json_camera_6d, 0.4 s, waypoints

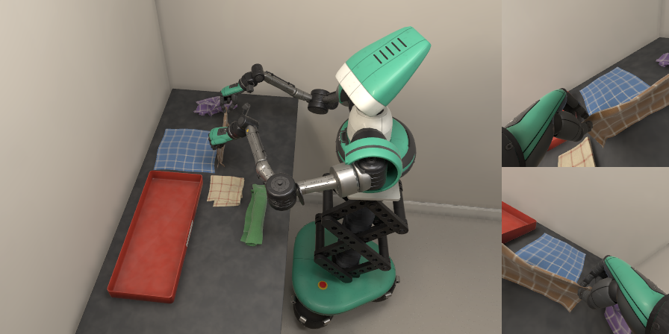R -106 -248 1907, -16 78 61, -98 -19 -2, 0, tips 16 39 124, 17 53 125, 7 45 63, -10 43 56, -22 42 51. L -132 -87 1762, -11 52 84, 98 18 1, 0, tips 15 -40 124, 17 -53 125, 7 -45 63, -10 -43 56, -22 -42 51. Base. Camera 2229, 0 -68 -74
{"right": {"position": [-0.106, -0.248, 1.907], "rotation": [-0.101, 0.597, -0.796, -0.981, -0.191, -0.019], "gripper": 0.000, "thumb": [0.016, 0.039, 0.124], "index": [0.017, 0.053, 0.125], "middle": [0.007, 0.045, 0.063], "ring": [-0.010, 0.043, 0.056], "little": [-0.022, 0.042, 0.051]}, "left": {"position": [-0.132, -0.087, 1.762], "rotation": [0.147, -0.832, 0.535, 0.983, 0.182, 0.012], "gripper": 0.000, "thumb": [0.015, -0.040, 0.124], "index": [0.017, -0.053, 0.125], "middle": [0.007, -0.045, 0.063], "ring": [-0.010, -0.043, 0.056], "little": [-0.022, -0.042, 0.051]}, "base": [0.000, 0.000, 0.000]}

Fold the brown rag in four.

{"right": {"position": [-0.106, -0.248, 1.908], "rotation": [-0.101, 0.597, -0.796, -0.981, -0.191, -0.019], "gripper": 0.000, "thumb": [0.017, 0.050, 0.119], "index": [0.018, 0.043, 0.120], "middle": [0.007, 0.045, 0.063], "ring": [-0.011, 0.043, 0.055], "little": [-0.021, 0.042, 0.051]}, "left": {"position": [-0.132, -0.086, 1.762], "rotation": [0.147, -0.832, 0.535, 0.983, 0.182, 0.012], "gripper": 0.000, "thumb": [0.017, -0.052, 0.119], "index": [0.019, -0.041, 0.120], "middle": [0.007, -0.045, 0.063], "ring": [-0.010, -0.043, 0.055], "little": [-0.022, -0.042, 0.051]}, "base": [0.000, 0.000, 0.000]}
